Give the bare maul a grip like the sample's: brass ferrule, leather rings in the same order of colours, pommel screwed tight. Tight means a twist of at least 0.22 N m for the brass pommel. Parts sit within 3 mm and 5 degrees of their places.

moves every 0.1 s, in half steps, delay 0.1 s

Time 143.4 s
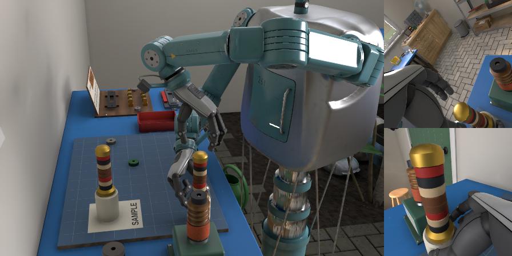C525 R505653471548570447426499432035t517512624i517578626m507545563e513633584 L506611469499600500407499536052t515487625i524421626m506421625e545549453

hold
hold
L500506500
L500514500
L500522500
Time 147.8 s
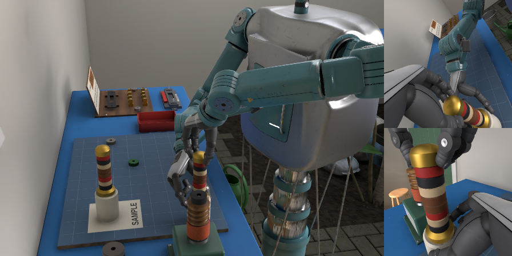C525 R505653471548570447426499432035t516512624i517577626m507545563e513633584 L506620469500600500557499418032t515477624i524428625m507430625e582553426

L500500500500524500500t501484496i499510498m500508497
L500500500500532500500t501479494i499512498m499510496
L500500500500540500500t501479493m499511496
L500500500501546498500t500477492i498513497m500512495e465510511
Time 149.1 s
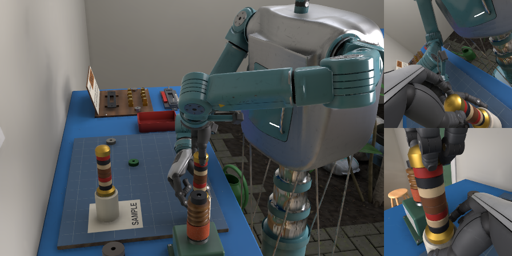C525 R505653471547570446426499433035t517511624i516577625m507545563e514633584 L506620469500600500503500400027t522473624i523429625m505433624e570559429

R497506501503498499500t499509499i501492499 L503500499498488499500t497493498i500504499m500503499
R498504499503500497500t500499500i500501500 L503500499500476500500t500501500i500499500m500499500e519488491
R500502500t500499500i500501500 L501500498500468500500t500501500m500499500
Rt500499500i500502500 L500498500500468500500t500501500i500498500m500498500
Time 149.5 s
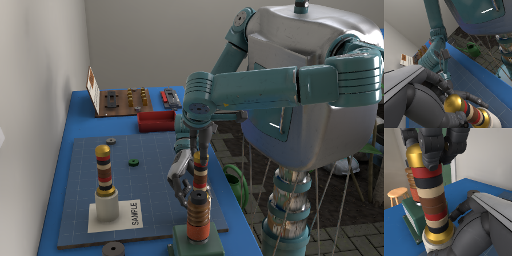C525 R505653471548570447425500433038t518509624i517579625m507545563e514633583 L506620469500600500517499402031t522475624i524427626m505432625e573557428

R497498503t500499500i500502500 L500492500500478500500t500502500i500498500m500498500
R492496508t499496500i499505500m500499502 L500484500t499507500i500494500m500495500
R484492517t498493500i499511500m500499505 L501468498t497512500i500490500m501488500
R476488525t498489500i499515500m500499506 L500454500t495513500i500489500m501485500
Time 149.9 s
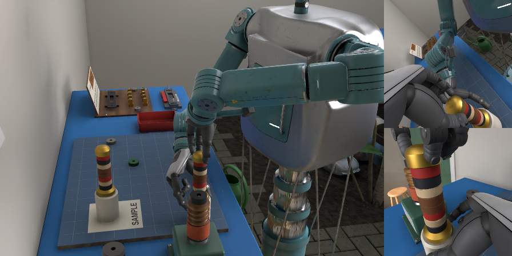C525 R504653472548570447426500433042t517506625i516583626m507545564e513633584 L506618469501600500527499404039t521479624i524423626m505427625e576556427

R471484533t499491500i500513500m500500506 L500440500i500494500m501490500e505474504
R466482540i500507500m500500506 L500434500t497505500e504470506
R463482541m500500505 L500432500t498502500e504472506
R465484537 L500440500e501474507
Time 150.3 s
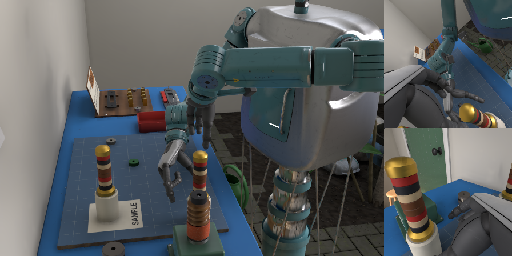C525 R497650479548570447426500433060t516496624i516597626m507544572e509632590 L506605469500600500527499404060t517490624i524415626m506415625e577551428

R473486528 L500454500
R483490519t499500500 L500470500
R491496511 L500486500
hold
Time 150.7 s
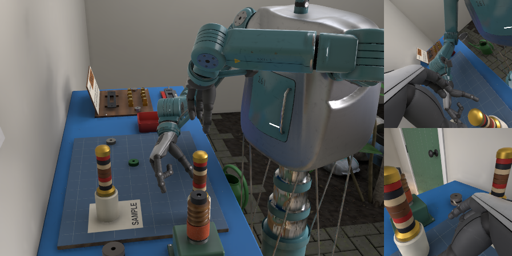C525 R492647484548570447426500433060t515496624i516597626m507544574e506631595 L506596469500600499527499404061t516491624i524415626m506415625e578547429

Li500501500
hold
hold
hold
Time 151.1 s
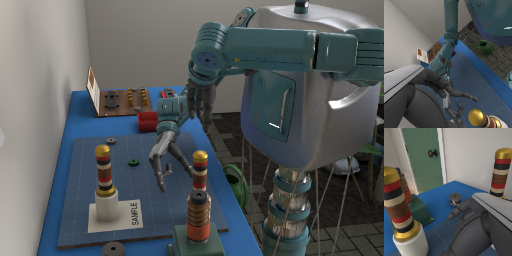C525 R492647485548570447426500433060t515496624i516597626m507544574e505631595 L506596469500600500527499404061t516491624i524416626m506415625e578547429

hold
hold
hold
hold
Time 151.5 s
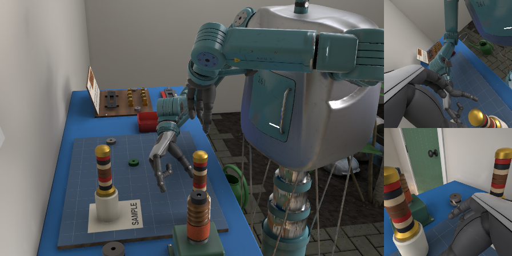C525 R492647485548570447426500433060t515496624i516597626m507544574e506631595 L506596469500600500527499404061t516491624i524416626m506415625e578547429

done
